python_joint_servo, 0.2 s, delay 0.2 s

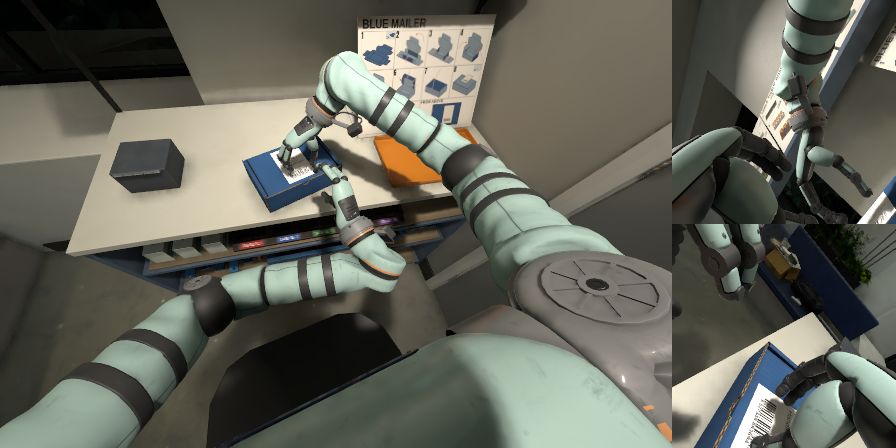R joints 62 44 -36 86 120 -96 -18, 538 -121 98, 1 0 -100, 0 100 0, 41, tips 13 13 105, 18 65 105, 4 66 106. L joints 60 -10 -78 85 -1 -146 131, 432 -139 143, 87 24 -44, -45 -1 -89, 45, tips 12 -10 105, 18 -68 106, 3 -68 105. Torso joints 204. Base. Camera 151 -30 508, 43 -23 -87, -37 -93 6
right.servo_j([1.084, 0.761, -0.626, 1.506, 2.096, -1.676, -0.314])
right.gripper.move(0.041)
right.move_thumb(0.013, 0.013, 0.105)
right.move_index(0.018, 0.065, 0.105)
right.move_middle(0.004, 0.066, 0.106)
left.servo_j([1.049, -0.182, -1.366, 1.492, -0.015, -2.548, 2.279])
left.gripper.move(0.045)
left.move_thumb(0.012, -0.010, 0.105)
left.move_index(0.018, -0.068, 0.106)
left.move_middle(0.003, -0.068, 0.105)
torso.move(0.204)
base.move(0.000, 0.000, 0.000)

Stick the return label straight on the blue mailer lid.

right.servo_j([1.123, 0.917, -0.577, 1.545, 2.153, -1.672, -0.163])
right.move_thumb(0.013, 0.012, 0.105)
right.move_middle(0.004, 0.067, 0.106)
left.servo_j([1.048, -0.182, -1.366, 1.491, -0.015, -2.548, 2.280])
